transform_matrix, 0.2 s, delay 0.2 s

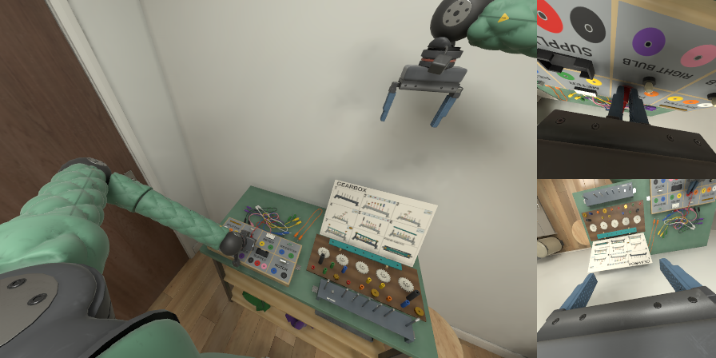R 724 -150 648, 0 0 -100, 0 100 0, 110. L 573 295 46, 63 -3 -78, 6 100 0, 11. Camera 142 32 827, 73 28 -63, 36 -93 0
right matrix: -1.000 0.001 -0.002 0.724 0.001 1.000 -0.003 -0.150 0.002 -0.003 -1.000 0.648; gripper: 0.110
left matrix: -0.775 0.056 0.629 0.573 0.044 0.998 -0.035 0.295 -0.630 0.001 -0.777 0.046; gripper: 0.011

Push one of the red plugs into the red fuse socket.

right matrix: -1.000 0.001 -0.001 0.726 0.001 1.000 -0.002 -0.150 0.001 -0.002 -1.000 0.648
left matrix: -0.790 0.057 0.611 0.573 0.044 0.998 -0.036 0.295 -0.612 -0.001 -0.791 0.044; gripper: 0.026
